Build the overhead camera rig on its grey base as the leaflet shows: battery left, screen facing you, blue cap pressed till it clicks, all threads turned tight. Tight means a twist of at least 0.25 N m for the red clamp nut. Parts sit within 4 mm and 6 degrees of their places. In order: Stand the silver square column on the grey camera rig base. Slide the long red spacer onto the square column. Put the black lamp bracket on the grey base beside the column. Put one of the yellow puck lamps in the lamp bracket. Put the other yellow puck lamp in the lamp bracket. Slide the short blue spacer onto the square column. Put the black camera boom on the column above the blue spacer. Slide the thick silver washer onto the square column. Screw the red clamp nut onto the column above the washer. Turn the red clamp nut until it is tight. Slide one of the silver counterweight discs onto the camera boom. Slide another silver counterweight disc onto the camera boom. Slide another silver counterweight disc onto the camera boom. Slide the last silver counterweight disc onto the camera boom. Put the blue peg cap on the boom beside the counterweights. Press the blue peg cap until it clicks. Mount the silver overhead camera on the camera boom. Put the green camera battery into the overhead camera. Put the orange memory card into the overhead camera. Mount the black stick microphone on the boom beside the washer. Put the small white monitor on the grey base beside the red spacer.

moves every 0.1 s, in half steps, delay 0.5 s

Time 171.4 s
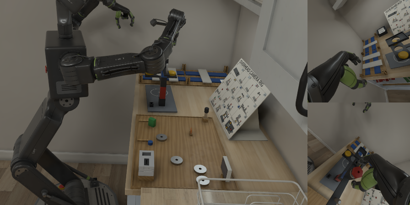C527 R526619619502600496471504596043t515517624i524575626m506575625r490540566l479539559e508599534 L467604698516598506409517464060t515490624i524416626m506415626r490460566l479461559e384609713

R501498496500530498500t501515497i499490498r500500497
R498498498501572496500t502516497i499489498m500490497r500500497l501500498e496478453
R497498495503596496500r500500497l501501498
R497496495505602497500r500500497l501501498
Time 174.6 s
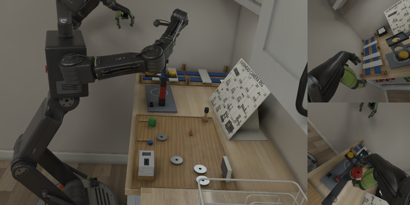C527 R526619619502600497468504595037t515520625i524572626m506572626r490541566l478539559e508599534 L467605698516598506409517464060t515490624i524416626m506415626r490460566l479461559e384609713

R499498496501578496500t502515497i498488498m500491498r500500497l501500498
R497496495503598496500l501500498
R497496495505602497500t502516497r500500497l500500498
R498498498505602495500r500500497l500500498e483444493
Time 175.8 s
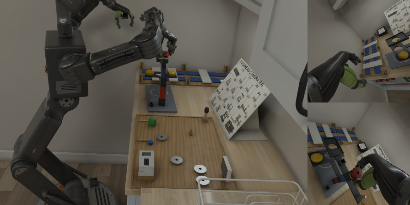C527 R526620619502600496586501551035t514521624i524571626m506571625r490541558l479540553e503583529 L467604698516598506409518464060t515490624i524416626m506415626r490460566l479461559e384609713

R501498496500502500500t506517497i499491498r500501499l500501499
hold
hold
R498498500
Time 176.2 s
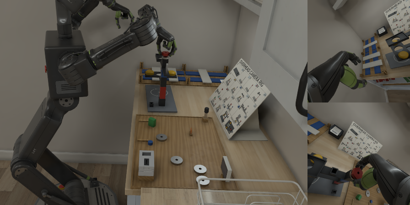C527 R526619619502600497599498483035t513521624i524570626m506571625r490542556l478541552e498575545 L467604698516598506409518464060t515490624i524416626m506415626r490460566l479461559e384609713

Rt502509499i499495499m500497499
Rt499500500i500499500m500499500
R498498498500496500500t500498500i500502500m500502500
R498498498t500496500i500504500m500504500
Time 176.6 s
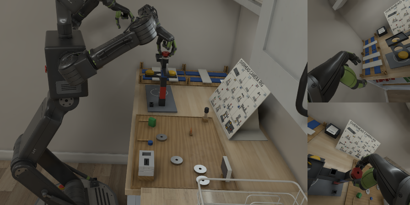C527 R526619619502600496598497481035t515521624i524571626m506570625r490543555l478542551e497575547 L467604698516598506409518464060t515490624i524416626m506415626r490460566l479461559e385608713

R498498498500472500500t501494500i500509500m500509500r500499502l500499502
R498498498500428502500t501494500i500507500m500507500r500499503l500499503
R499498494499400504500t501499500r500498507l501498505
R499498492497392504500i500500499l501499503e524538417
R499498494497390504500l501498504e521546431
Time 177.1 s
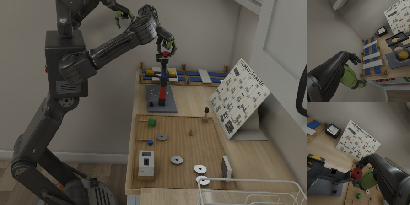C527 R526619619502600496598497482039t514518624i524572626m506572626r490543555l478542551e497575547 L467605698516598506409517464060t515490624i524416626m506415626r490460566l479461559e384609713

R498498498499392504500m500499500r500500502l501499504
R498498500499394504500r500500502
R498498498499396504500r500500502
R500498498499398504500r500500502l500500501
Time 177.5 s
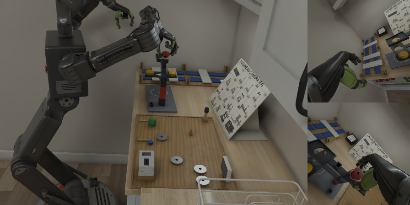C527 R526619619502600496589500545050t515514624i524579626m506579626r490540562l478540555e502580531 L467604698516598506409518464060t515490624i524416626m506415626r490460566l479461559e385609714

R501500496499394504500e514552551
R499500496499404504500t500508500i500492500m500491500
R496500497500446502500t500512500i500488500m500487500
Rt500511500i500488500m500492500
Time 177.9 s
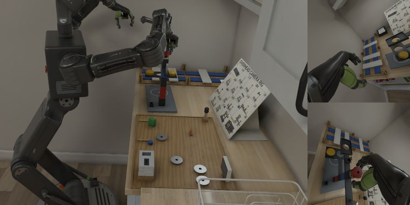C527 R526619619502600496539503592049t515515624i524579625m506579626r490540564l479539559e506589525 L467604698516598506409518464060t515490624i524416626m506415626r490460566l479461559e384609713

Rt500500499i499501500m500500499
R499498492t501508498i499499499m500498498r500500498l500500498
R501498494500504500500t501514496i499495498m500494497r500500497l501500497
R501498496500518498500t501514497i499492498m500492497r500500497
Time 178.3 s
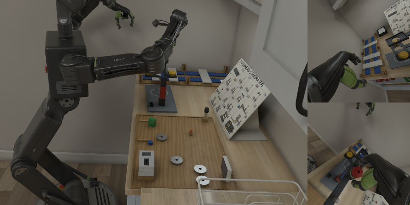C527 R526619619502600497470504595041t515519624i524575625m506574626r490540566l479539560e508599533 L467605698516598506409517464060t515490624i524416626m506415626r490460566l479461559e384609713

R499498496501554496500t501515497i499489498m499489497r500500497l501501497
R499496496503588496500r500500497
R497496495503604496500r500500497l500500498
R496496497503606496500t502515497m500492498r500501497l500500498e485448479
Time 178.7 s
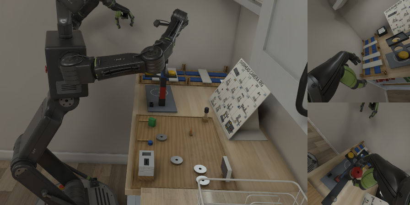C527 R526619619502600497468504595037t515522624i524574626m506573626r490540565l478539559e508600535 L467604698516598506409518464060t515490624i524416626m506415626r490460566l479461559e384609713

R498496500505606495500
R498496500505606495500r500501498l500501498
R498496500505606497500
R500496500505608497500e478450571
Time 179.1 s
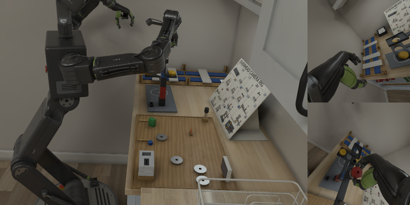C527 R526620619502600496514504599034t515523624i525573625m505571625r490540561l479540555e508598528 L467604698516598506409517464060t515490624i524416626m506415626r490460566l479461559e385609713

R500498500503610496500t502516496r500501498l500501498
R500498500503606496500t502513497i498493499m501495498r500501499l500501499
R500498500501568496500t501505499i499498499m500498499
Rt501500500i500501500m500501500r500499501l500499501
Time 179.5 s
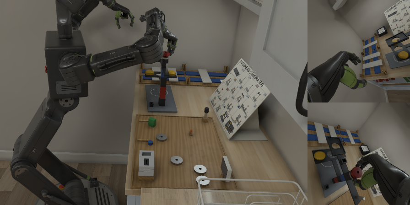C527 R526620618502600496586500551034t515522624i525572625m505570625r490541558l478541553e504584530 L467604698516598506409518464060t515490624i524416626m506415626r490460566l479461559e384609713

Rt502498500i501504500m500503500
R499498496500494500500t502496500i501506500m500505500
R499498496500456502500t502495500i500506500m500508500r500500503l500500502e510502465
R498500498497414504500t502496500r500499504l501500503
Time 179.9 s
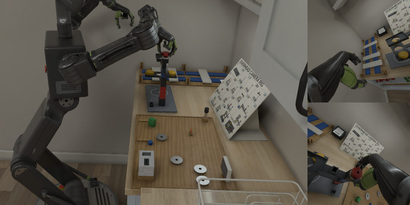C527 R526620619502600497599498487035t513521624i524572625m506570625r490542556l478542551e500579544 L467605698516598506409518464060t515490624i524416626m506415626r490460566l479461559e384609713

R497498495497394504500t501498500i499501500l501499503
R497498493497390504500m501500500r499501504l501498503
R499498496499390506500t500501500r499501504l500498503e518546438
R498498498499392506500
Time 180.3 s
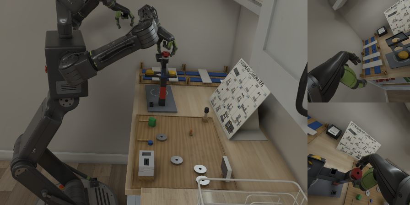C527 R526619619503600496600497496046t514516624i525577625m506576626r490541558l478541553e500578543 L467604698516598506409518464060t515490624i524416626m506415626r490460566l479461559e385608713

R498498498499396504500r500500502l500500502
R498500498499398504500
R498498498499398504500r500499501
R499498496499396504500l501501501
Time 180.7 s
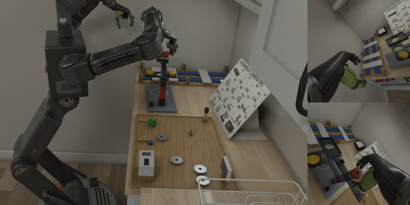C527 R526620618503600495579501561050t515514624i524579625m506579626r490541563l479539556e504584530 L467604698516598506409518464060t515490624i524416626m506415626r490460566l479461559e384608713

R499498496500418502500t500512500i500488500m500488499
R498500498500460500500m500488499
R496498497500492500500t500511500i500498500m500493500
Rt500502499i499500499m500501499
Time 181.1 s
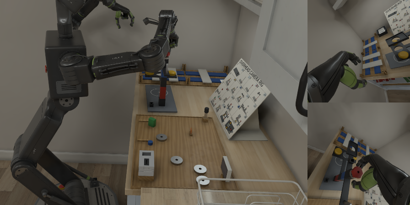C527 R526620619502600496514504599049t515515624i524579625m507579626r490541565l478538559e507595526 L467604698516598506409518464060t515490624i524416626m506415626r490460566l479461559e384609713

R499500492500504500500t501508498i499496499m500498498r500500497l500500498
R501500494t501513497i498491498m499493497
R501498496500526498500t501512497r500500497l501500497e499490482
R498498498501568496500t501514497i499488498m500490498r500500497
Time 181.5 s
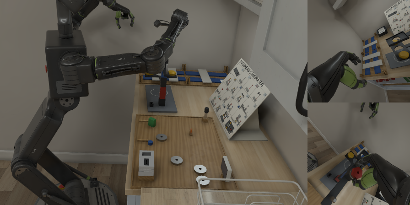C527 R526619619502600497468504595036t515521625i525573626m507571626r490540566l479539560e508600535 L467605698516598506409517464060t515490624i524416626m506415626r490460566l479461559e384609713

R499498496503596496500l501501498
R497496495505602497500t502514497r500500497l500500498
R498496498503602496500l500500498e484448485
R498498500503602496500i498490498r500501497l500500498
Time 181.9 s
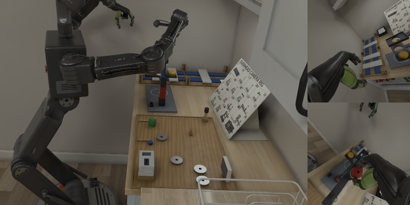C527 R526620619502600496471504596035t515524624i524574625m506573625r490540563l479539558e508600534 L467604698516598506409518464060t515490624i524416626m506415626r490460566l479461559e384608713

R498498500503604496500
R498496498503608496500r500501498l500501498e479446555
R498498498503610494500
R500498498503610494500
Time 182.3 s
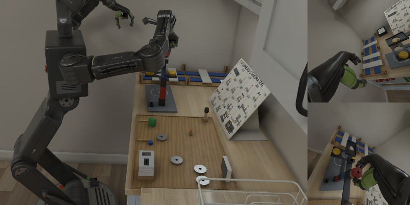C527 R526620619502600496538503592034t514523624i525573625m507572625r490540560l479540555e507594525 L467604698516598506409518464060t515490624i524416626m506415626r490460566l479461559e384608713

R500498498503600494500t503516496i498491498r500501499l500501499e474474587
R500498498503560496500
hold
R501498496500504500500t505517497r500501499
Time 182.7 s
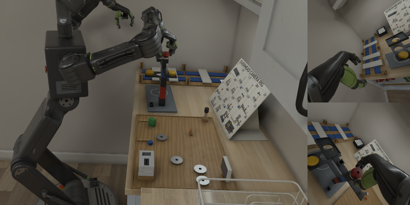C527 R526620618501600496593500538034t514522624i524573625m507571625r490541558l478541552e503582531 L467605698516598506409517464060t515490624i524416626m506415626r490460566l479461559e384609713

hold
hold
R500498498500498500500t503512498i499495499m500496498
Rt501504500i500499500m500499500
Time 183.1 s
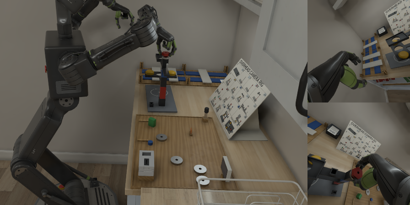C527 R526620619503600497598497482034t513522624i524572625m507570625r490542557l478542551e499577546 L467605698516598506409518464060t515490624i524416626m506415626r490460566l479461559e385609713

R500500498502496500500t500499500i500501500m500501500
R500500498500488500500t500497500i500503500m500504500
R500500498500450502500t500495500i500506500m500507500r500500501
R498498498499412504500t501495500m500508500r500499502l500500503
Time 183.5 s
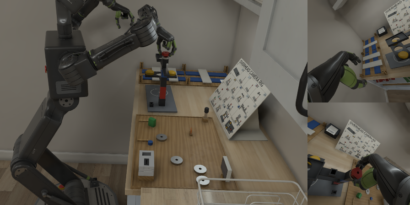C527 R526619618503600496598497481034t514521624i524572625m507570625r490542556l478542551e498577547 L467604698516598506409518464060t515490624i524416626m506415626r490460566l479461559e385609713

R497498493497392504500m500505500r500498506l500499504e524530415
R497498493497388504500t501499500r500499504l501497504
R497498495499390504500l501498504
R498498498499392504500r500500502l501499504
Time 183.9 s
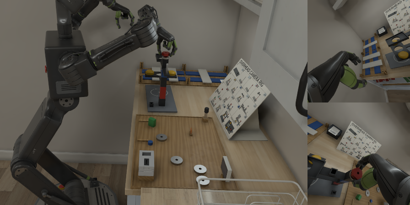C527 R526620619503600496599497489041t513518624i524574625m507573625r490542556l478542551e499577546 L467605698516598506409518464060t515490624i524416626m506415626r490460566l479461559e385609713

R498498500499396504500
R498498498499398504500r500500502
R498498498499398504500r500500502l500500501
R499498496499396504500t501501500i500499500m500499500r500500503e507526554
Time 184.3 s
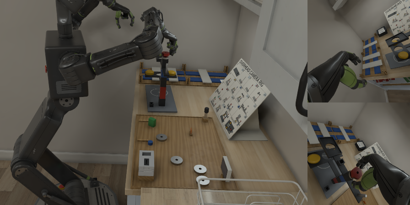C527 R526620618502600495578501563050t514514624i524578625m507579625r490541561l478539556e504583530 L467604697516598506409518464060t515490624i524416626m506415626r490460566l479461559e385608713

R499498496499422504500t501512500i500488500m500488500
R498498498500464500500
R499498496500494498500t500511500i500501500m500493500
Rt500502499i499499499m500502499
